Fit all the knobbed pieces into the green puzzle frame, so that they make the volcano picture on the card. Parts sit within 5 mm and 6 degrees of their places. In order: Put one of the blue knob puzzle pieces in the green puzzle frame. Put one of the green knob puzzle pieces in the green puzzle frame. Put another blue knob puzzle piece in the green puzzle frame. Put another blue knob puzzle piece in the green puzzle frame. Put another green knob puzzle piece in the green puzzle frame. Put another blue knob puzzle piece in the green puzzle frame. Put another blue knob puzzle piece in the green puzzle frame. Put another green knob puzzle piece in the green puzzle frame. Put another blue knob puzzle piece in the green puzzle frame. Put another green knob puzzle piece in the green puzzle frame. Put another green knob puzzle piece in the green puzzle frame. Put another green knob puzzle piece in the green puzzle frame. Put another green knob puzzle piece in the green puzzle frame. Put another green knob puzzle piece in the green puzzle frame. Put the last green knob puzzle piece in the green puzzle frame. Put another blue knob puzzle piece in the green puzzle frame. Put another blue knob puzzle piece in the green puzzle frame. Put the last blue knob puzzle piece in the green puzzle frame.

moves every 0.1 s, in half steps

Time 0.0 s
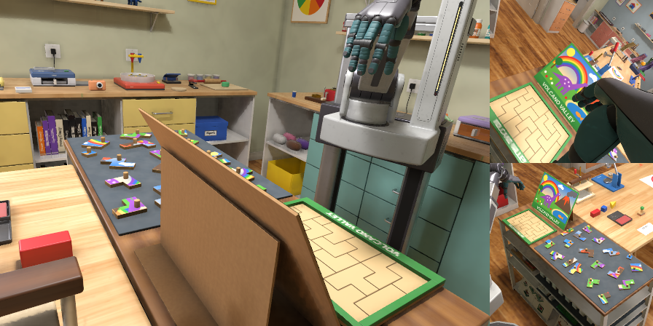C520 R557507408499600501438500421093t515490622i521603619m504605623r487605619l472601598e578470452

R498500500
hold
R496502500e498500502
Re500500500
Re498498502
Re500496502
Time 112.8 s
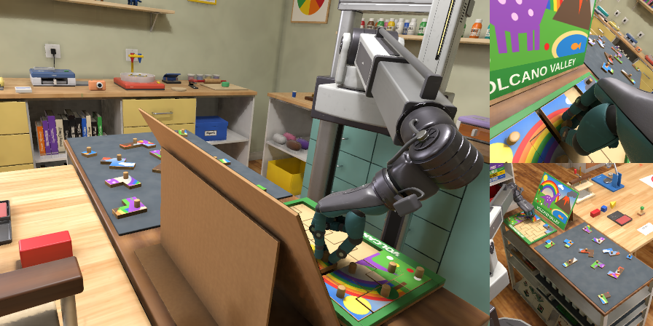C520 R538580369494600497419497559005t515539622i523561623m506558622r492530572l483531564e570526381

R497510494
R497506492500498500500
R497506494
R498506498
hold
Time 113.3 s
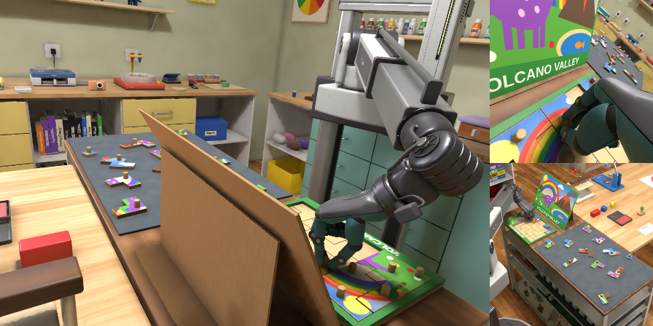C520 R538582367494600497419496558005t515539622i523560622m506558622r492530572l483531564e570528380

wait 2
Rt500501500m500499500
Rt500501500i500501500m500501500r500500499
Rt500499500r500500499
Ri500501500m500501500r499500500
Rt500499500i500501500m500501500r499500500
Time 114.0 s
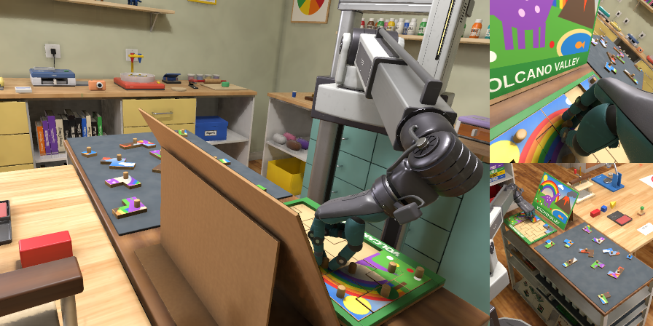C520 R538582367494600497419496558007t514538622i523561623m506559623r491530573l483531564e570528380

Rt500498500i500502500m500501500r500500499
Rt500494500i500505501m500505500r501500500
Rt501490500i500507500m500508500r500501502l500500502
Rt501490500i500505500m500506500r500501503l500500504
Rt501492500i500501500r500501503l500500504
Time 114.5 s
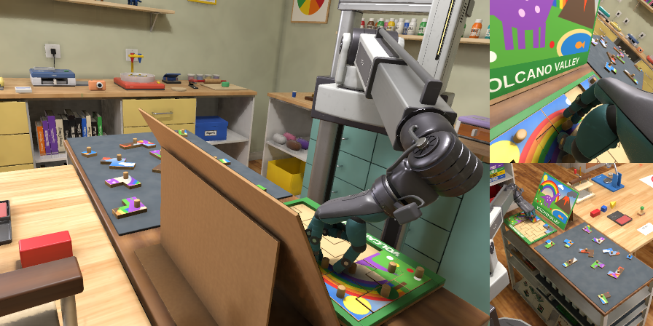C520 R538582367494600497419496558024t515528622i523568623m506567623r492531575l482531567e570528380

Rt500495500r500501503l500501503
Rt500498500l500501502
R498490500t500501500l500501502
R498474500t500502500
R489460511500502500500
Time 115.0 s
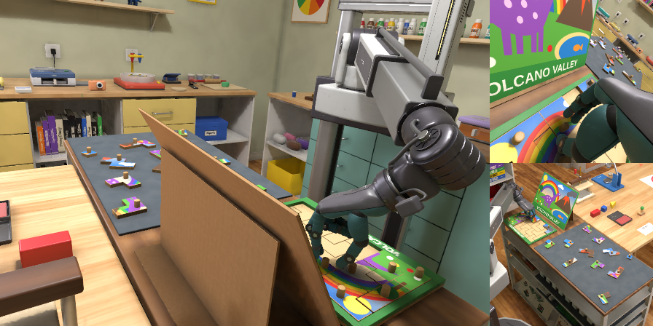C520 R538578367494600497419496558025t515527622i523567623m506567623r492531578l482532570e570526380

R473454531500504500500l500500501
R457458551500506498500
R443470568500508498500
R434484577502510500500
R430494582502512500500
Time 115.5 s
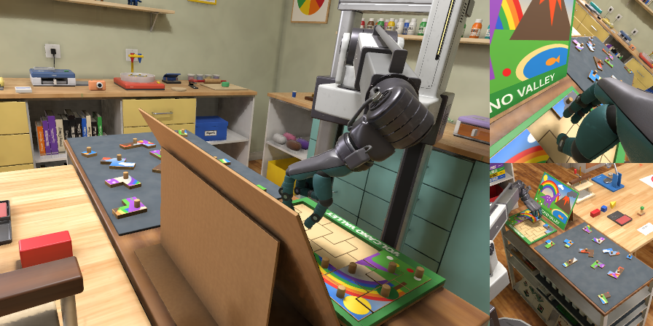C520 R526571382495600498422497563024t515528622i523567623m506567623r492531578l482532570e559518392

R430498582502512500500
R430500584502510498500
R432500581500510498500
R432500581500510500500
R430500582502510500500
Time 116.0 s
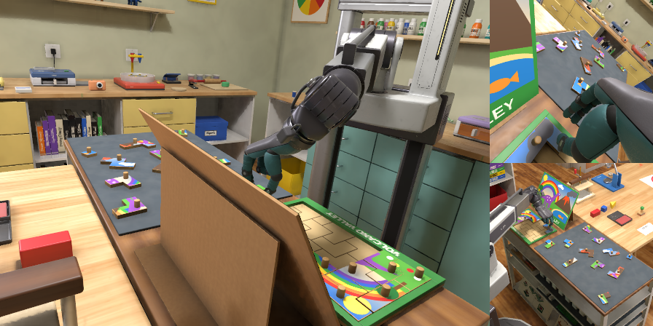C520 R507570406496600498429498571024t515528622i523567623m506567623r492531578l482532570e543517411

R430500582502512500500
R432500581502512500500
R432500581502510500500
R430500582500510500500
R430500584500512500500
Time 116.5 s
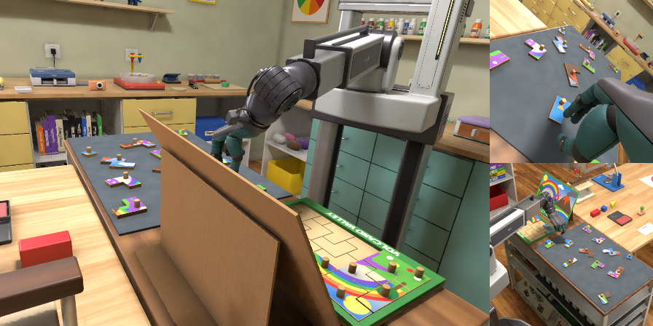C520 R489570429497600499437499578024t515528622i523567623m506567623r492531578l482532570e527517429

R430500584502512500500
R432500581502510500500
R432500579502510500500
R432500581502510500500
R430500582500510500500
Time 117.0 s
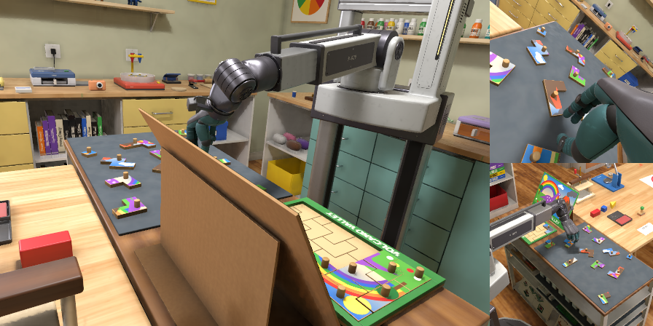C520 R471570451498600500445499583024t515528622i523567623m506567623r492531578l482532570e510517446

R432500581500510500500
R432500581502512500500
R430500582502512500500
R430502580500510500500
R432504579500510500500
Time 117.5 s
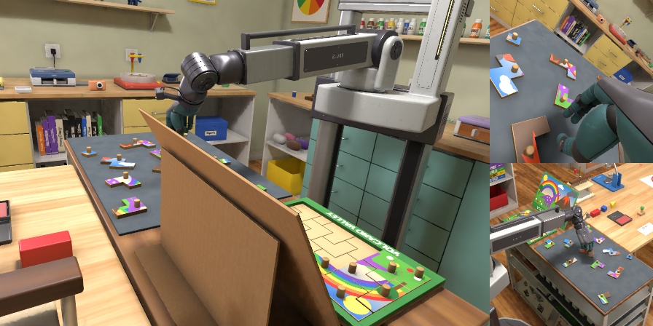C520 R453571473499600499453500588024t515528622i523567623m506567623r492531578l482532570e492517463

R437508575502510500500
R446516564502508500500
R461522546502506500500
R475524529
R487518513500502502500
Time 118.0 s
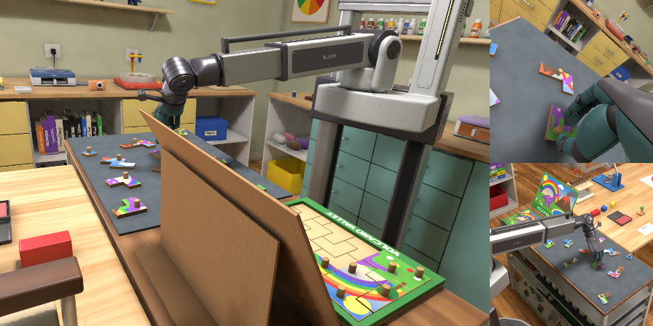C520 R443575487500600500458500591024t515528622i523567623m506567623r492531578l482532570e480521474

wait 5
R500500498
hold
hold
R500502498
hold
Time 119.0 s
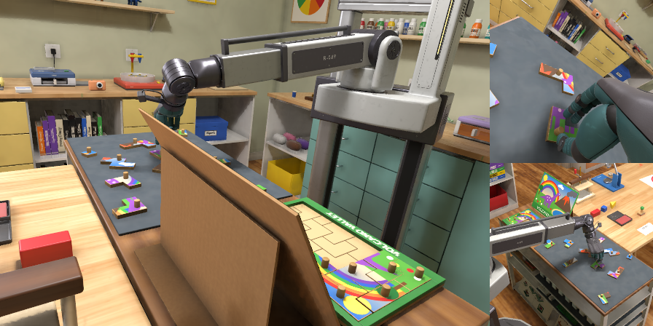C520 R443576487499600500459500591024t515528622i523567623m506567623r492531578l482532570e480522474

hold
R502508498
R502516498
R500522498
R500524498
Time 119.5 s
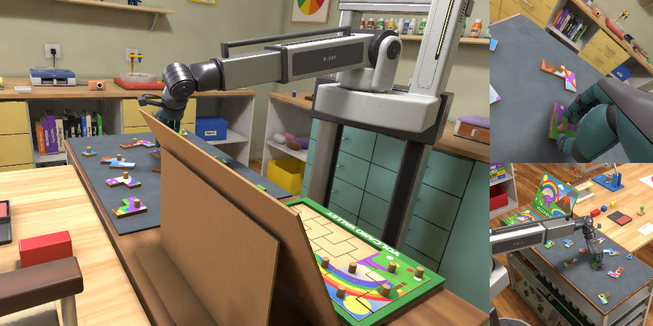C520 R443579487499600500459500591024t515528622i523567623m506567623r492531578l482532570e480524474

R500520498
R500512500
hold
hold
hold
Rt500503500i500494499m500497500
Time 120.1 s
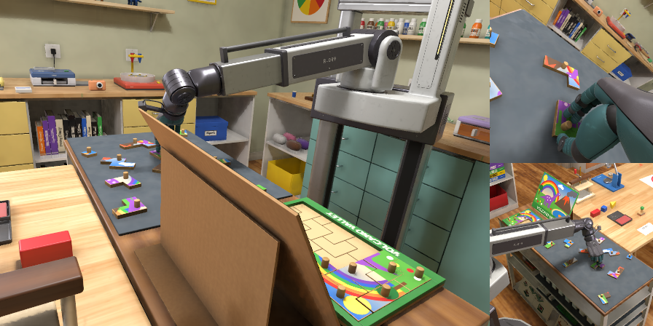C520 R443582487499600500459500591024t515528622i523567623m506567623r492531578l482532570e480526474

R498500498t500504500i500492499m500495500
Rt500504500i500494499m500495500
Rt500504500m500495500
Rt499504500i500497499m500495500
Rt499504500i500496499m500495500
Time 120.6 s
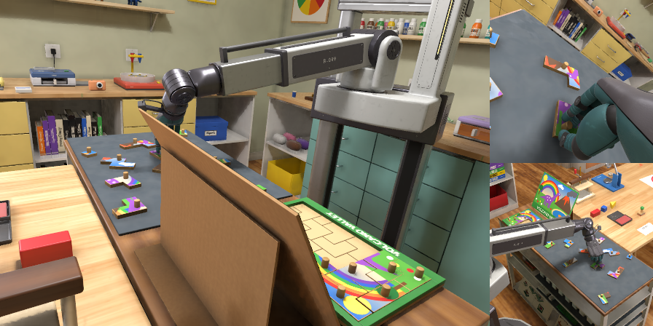C520 R443582487499600500459500591009t515534622i523558622m506559623r492531578l482532570e480526474

Rt500504500i500498500m500495500
Rt500504500i500501500m500495500
Rt500499500m500499500
Ri500497499m500500499
hold
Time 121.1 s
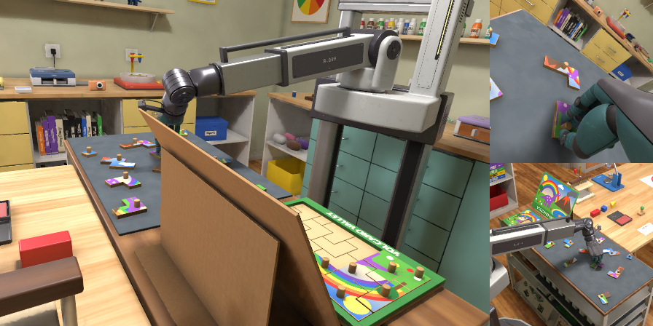C520 R443582487499600500459500591007t515534622i524557622m506556623r492531578l482532570e480526474

hold
Rt500503500i500507502m500499500
Rt501506498i500506501m500498499r500499497l501500499
R500492498r500499496l501500497
R500474498m500498499r500499496l501499497
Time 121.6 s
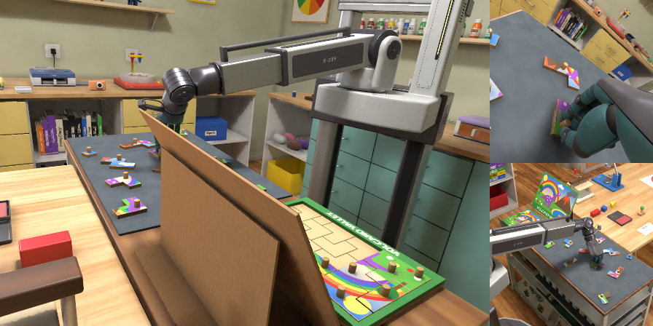C520 R443580487500600500459500591005t516538621i524562622m506555622r492531576l482532568e480526474

R507460493500498500500i500499500r500499496l501499497
R522452480500492500500t500501500r500499496
R544458461500484498500l501500498
R567470445500478498500r500500497
R580484435502474500500
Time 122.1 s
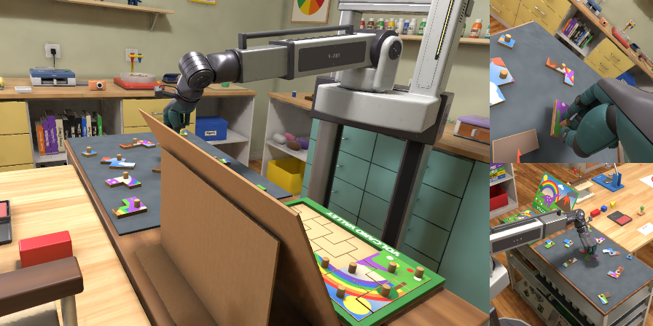C520 R454570477500600500447500585005t516538621i524562623m507554622r492530572l483531564e490517470

R583494431500474500500
R583498429500472500500
R583500429500472498500
R583502429500472498500
R583502429500472498500m500500501
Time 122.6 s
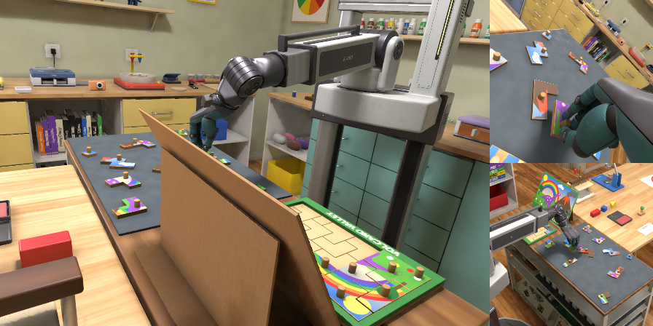C520 R476570458499600501427499569004t516538621i524562623m507554622r492530572l483531564e515516459

R583502429498472498500
R583502429498472498500
R583502431500472498500
R583502431500472498500
R583500429498472498500
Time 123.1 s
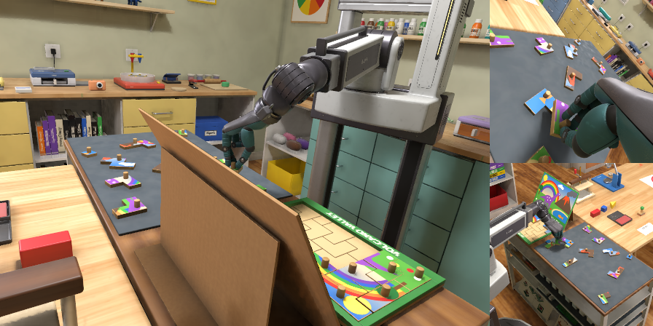C520 R499570439499600501412499548005t516538621i524562623m507554623r492530572l483531564e537516450

R583500429498472498500
R583500429500472498500m500499499
R583502429500472498500
R583502427500472498500i499498500
R583500429498472498500
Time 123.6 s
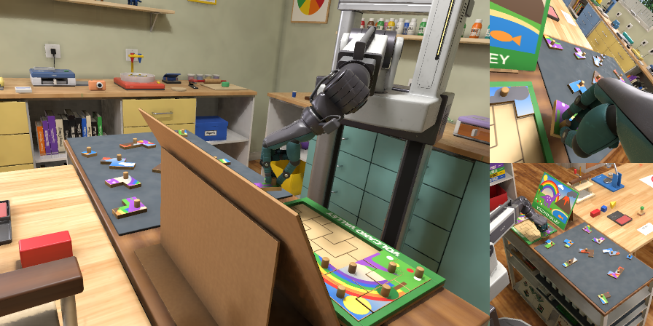C520 R522570420499600501403499524004t516538621i524561623m506554622r492530572l483531564e557516441

R583500429498472498500t500502500m500501501
R581500429500472498500
R581502427500472498500m499500500
R581502429500472496500t500503499m500498499
R583502429500472496500i500498499
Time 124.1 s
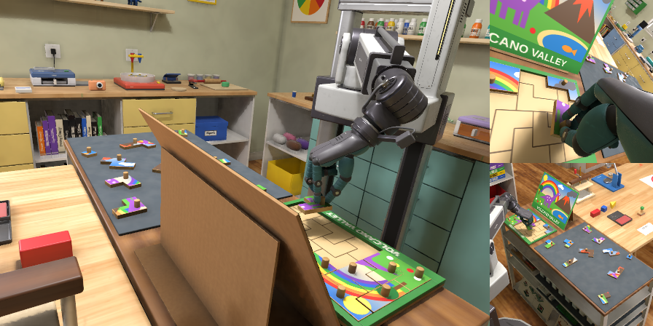C520 R544570401499600501400499498004t515539621i523561623m506553622r492530572l483531564e575516430

R583502429498472498500
R577508432498472498500
R566516441500476498500
R550522457500482498500
R529524473498490498500
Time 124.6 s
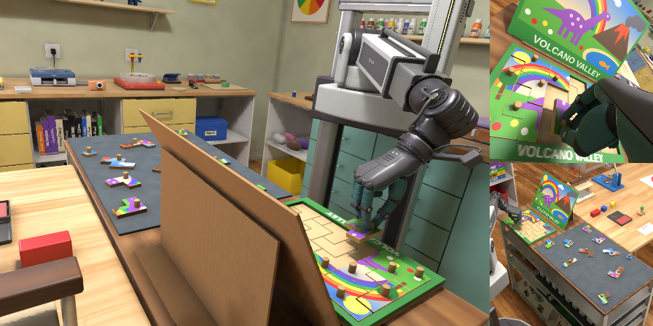C520 R562574387499600501403499478003t515539621i524561622m507553622r492530572l483531564e589518421

R513518487498494498500
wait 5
R496500500
hold
hold
hold
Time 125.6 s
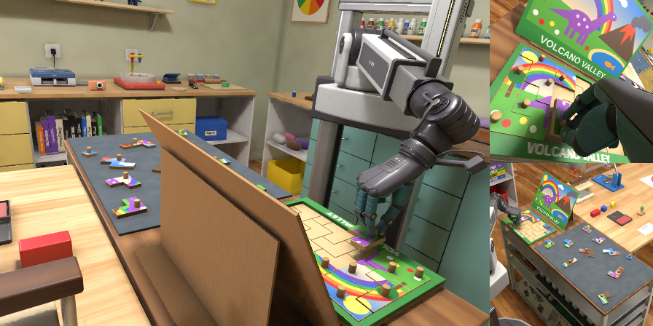C520 R563575386500600500403500476003t515539621i524561622m507553622r492530572l483531564e590520420

R498504500504502504500
R498508502507502509500
R500508502507502511500
R500508502507500509500
R498512500505500506500
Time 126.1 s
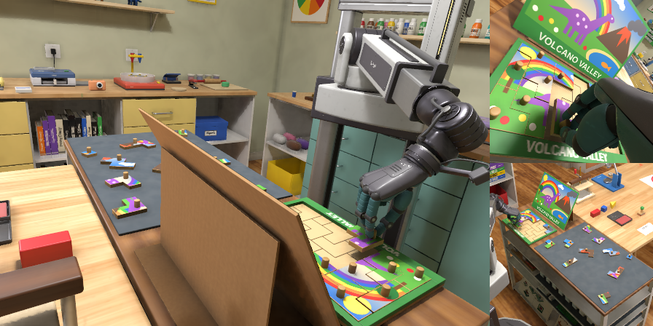C520 R563577386493600506403494477003t515539621i524561622m507553622r492530572l483531564e593523418

R498518500
R498520500t501503499i500498500
R498516500
R502510498
R508506497
